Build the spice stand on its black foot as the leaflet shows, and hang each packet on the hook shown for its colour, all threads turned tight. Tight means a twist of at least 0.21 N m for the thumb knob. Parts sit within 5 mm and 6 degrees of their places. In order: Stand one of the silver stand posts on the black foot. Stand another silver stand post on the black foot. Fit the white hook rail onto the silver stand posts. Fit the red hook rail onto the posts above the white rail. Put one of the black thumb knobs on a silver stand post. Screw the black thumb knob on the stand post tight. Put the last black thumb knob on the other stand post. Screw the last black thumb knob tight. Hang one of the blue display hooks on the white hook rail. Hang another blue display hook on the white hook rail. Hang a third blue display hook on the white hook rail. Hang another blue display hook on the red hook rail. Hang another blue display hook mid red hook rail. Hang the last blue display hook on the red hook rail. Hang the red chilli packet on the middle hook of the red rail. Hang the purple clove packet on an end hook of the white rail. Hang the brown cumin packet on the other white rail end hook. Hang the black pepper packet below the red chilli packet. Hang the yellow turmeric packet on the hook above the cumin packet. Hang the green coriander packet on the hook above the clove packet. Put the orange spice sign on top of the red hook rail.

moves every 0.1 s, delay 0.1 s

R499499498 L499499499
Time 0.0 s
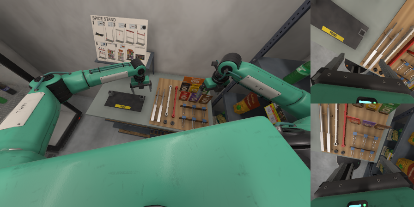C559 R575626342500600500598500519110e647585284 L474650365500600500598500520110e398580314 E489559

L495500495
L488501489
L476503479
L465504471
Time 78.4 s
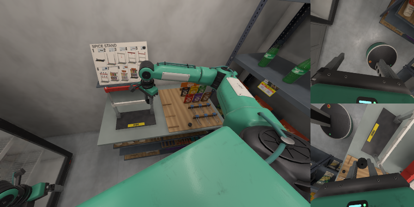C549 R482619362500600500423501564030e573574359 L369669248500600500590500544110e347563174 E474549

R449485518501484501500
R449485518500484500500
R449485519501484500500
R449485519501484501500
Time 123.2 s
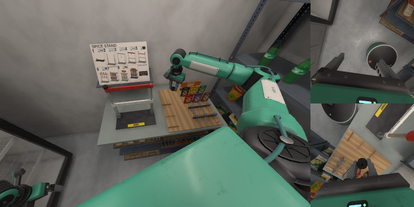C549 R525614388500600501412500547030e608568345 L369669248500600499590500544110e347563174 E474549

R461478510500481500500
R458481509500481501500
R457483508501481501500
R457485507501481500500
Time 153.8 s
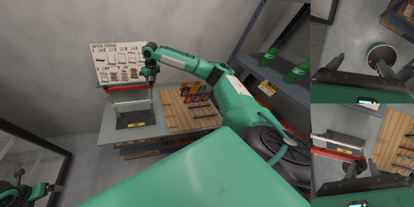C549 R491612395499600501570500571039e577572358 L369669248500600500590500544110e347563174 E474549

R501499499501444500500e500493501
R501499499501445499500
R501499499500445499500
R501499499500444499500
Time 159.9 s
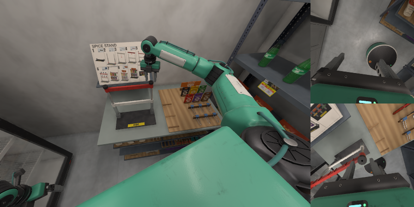C549 R491605395500600501599500488046e575572359 L369669248500600499590500544110e347563173 E474549

R502499499500450501500
R502499499500448500500
R501499498500448500500
R501500499500448500500
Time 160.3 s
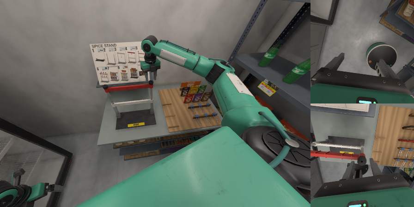C549 R491605395500600501582500557046e576570359 L369669248500600500590500544110e347563173 E474549

R501499499500447500500e498496501
R501499499500447500500
R502499499500448500500
R502500499500451500500e499494501
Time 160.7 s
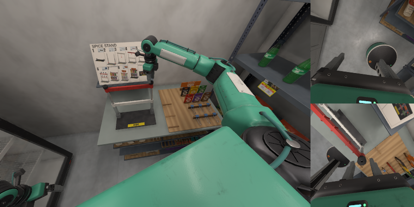C549 R491605395500600500529500596046e576569359 L369669248500600500590500544110e347563173 E474549

R501499499500468500500
hold
hold
hold
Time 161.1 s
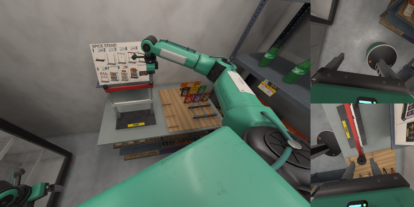C549 R491605395500600500492500600046e576567359 L369669248500600500590500544110e347563173 E474549

R502500499500497500500
R502501499500494500500
R502502499500490500500
R501503499500486500500
R501503499500484500500
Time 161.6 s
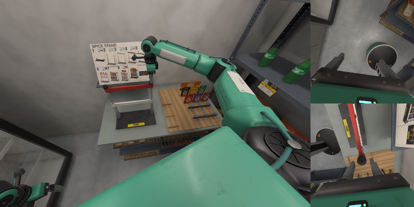C549 R491606395500600500481500598046e576567359 L369669248500600500590500544110e347563173 E474549

R501503499500484500500
R502503498500486500500
R502504498500489500500
R502506499
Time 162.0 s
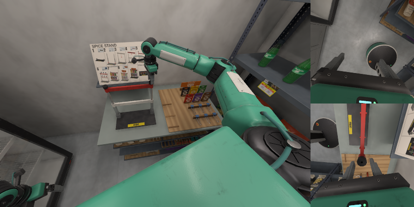C549 R491607395501600500461500592046e576568359 L369669248500600500590500544110e347563173 E474549

R501509500
hold
R501502499
hold
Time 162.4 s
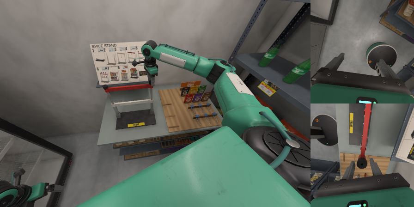C549 R491610395501600500458500591046e576569359 L369669248500600500590500544110e347563173 E474549

R502500499500500501460
R502499499500500501460
R502499499500500500462
hold
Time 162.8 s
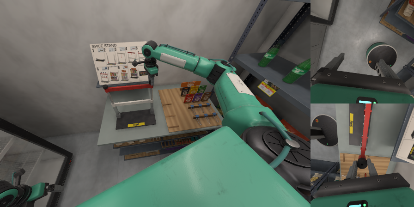C549 R491610395500600500458500591030e577569359 L369669248500600500590500544110e347563173 E474549

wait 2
R501499499500506500500
R501499499500513500500
R501499499500517500500
R501499499500518500500
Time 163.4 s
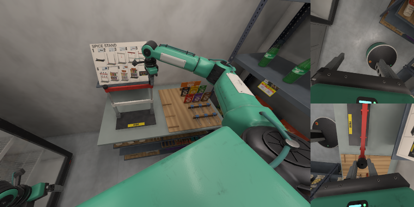C549 R491610395500600500469500595030e577570359 L369669248500600500590500544110e347563173 E474549

R501499499500517500500
R502499499500517500500
R502499499500517500500
R502499500500517500500
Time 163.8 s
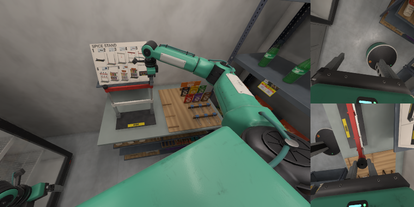C549 R491610394500600500494500600030e577571358 L369669248500600500590500544110e347563173 E474549

R501499500500517500500e497498501
R501499499501517499500
R502499499501517499500
R502499499500517500500
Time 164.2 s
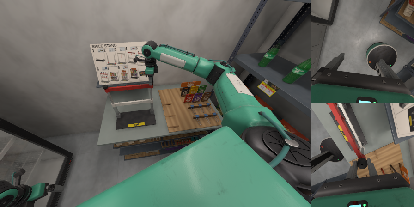C549 R491611394500600500518500598030e576571359 L369669248500600500590500544110e347563173 E474549

R502499500500517500500
R502499500500517500500
R502499499500517500500
R501499499501517499500
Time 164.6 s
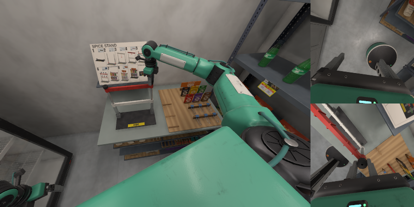C549 R491611395500600500539500592030e577571358 L369669248500600500590500544110e347563174 E474549

R501499499501517499500
R502499500500517499500
R502499500500517500500
R502499499501518500500
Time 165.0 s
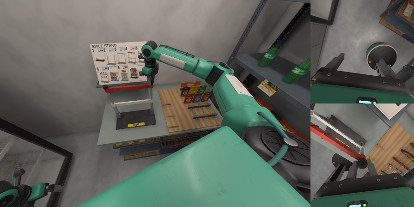C549 R491611395500600500560500580030e576572358 L369669248500600500590500544110e347563173 E474549

R502499499501518499500
R502499500500517499500
R502499500500517499500e497498501
R502499500501517499500
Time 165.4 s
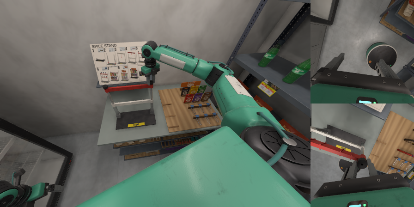C549 R491611395500600500579500562030e576573358 L369669248500600500590500544110e347563173 E474549

R502499499501517499500
R502499499500517499500
R502499499500517499500
R502499500500517499500
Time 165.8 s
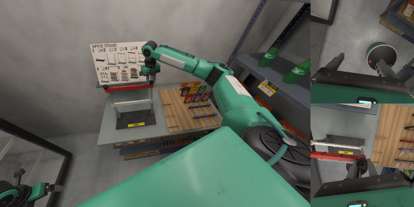C549 R491611395500600500591500541030e576573358 L369669248500600500590500544110e347563174 E474549

R502499499500517499500
R502499499500517499500
R502499499500517499500
R502499499500517499500
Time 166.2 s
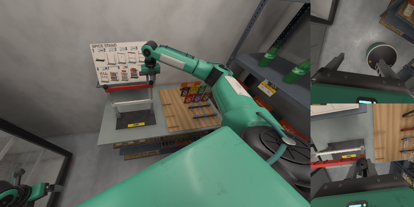C549 R491611395500600500599500517030e576574358 L369669248500600500590500544110e347563173 E474549

R502499499500517499500
R502499499500517499500
R502499500500517499500e497498501
R502499500500517499500
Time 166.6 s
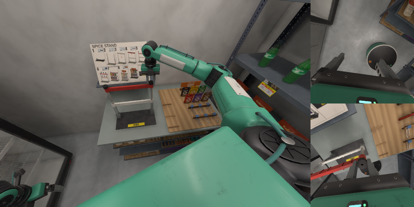C549 R491611394500600500600500490030e576575358 L369669248500600500590500544110e347563173 E474549

R503499499500513499500
R502499499500500500500
hold
hold
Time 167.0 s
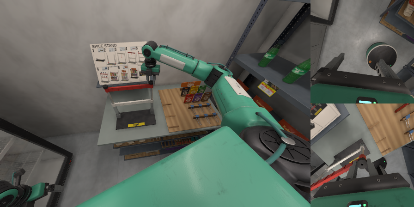C549 R491611395500600500598500480030e576575358 L369669248500600500590500544110e347563173 E474549

hold
hold
R501499500500500500500
R501499500500506500500
R502499499500511500500
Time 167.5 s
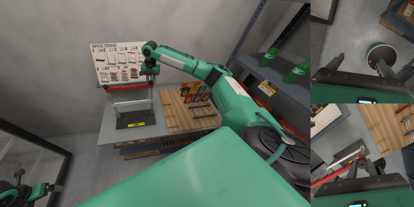C549 R491611395500600500598500478030e575575358 L369669248500600500590500544110e347563174 E474549

R502499499500510500500
hold
hold
R502499500500502500514
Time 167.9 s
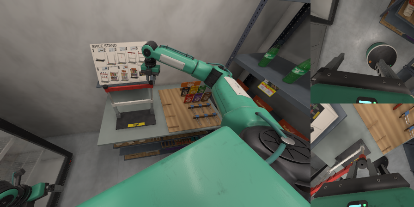C549 R491611395500600500596500471030e575575358 L369669248500600500590500544110e347563173 E474549

hold
hold
R501499499
R501498499
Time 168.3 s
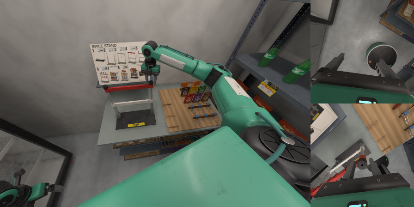C549 R491611395500600500595500470044e575575358 L369669248500600500590500544110e347563173 E474549

R501490499
R503481499501500500490
R513474497502498500500e510479501
R527474495504497500500e525476497
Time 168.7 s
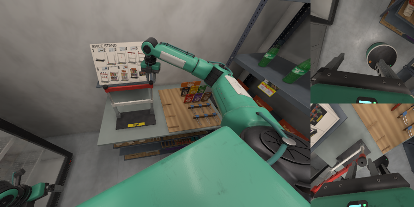C549 R492606395500600501595500470034e575573358 L369669248500600500590500544110e347563173 E474549

R543484493506495500500e540484490
R553498491507494499500e549496483
R558507491508494499500e554500477
R557509490508493500500e555501472
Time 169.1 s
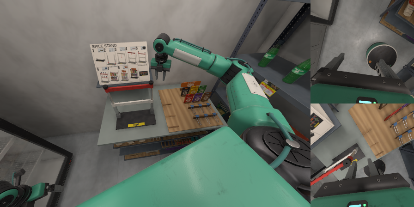C549 R512602392500599511598502478034e597567352 L369669248500600500590500544110e347563174 E474549

R555512489509493499500e555498468
R553514487509493499500
R551518485508494499500
R549520483508494499500
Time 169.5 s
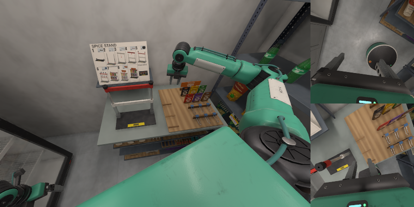C549 R534607387500597524599503488034e620565337 L369669248500600500590500544110e347563174 E474549

R547524482509493499500
R545526482509493500500
R545527481508494500500
R545527480508494499500
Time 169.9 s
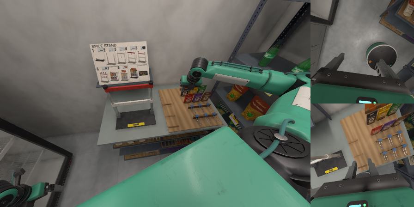C549 R553618380498593536600503498034e637560317 L368669249500600500590500544110e347563174 E474549

R544527480509494499500
R543527481509494500500
R544527481508494500500
R544527482508494499500
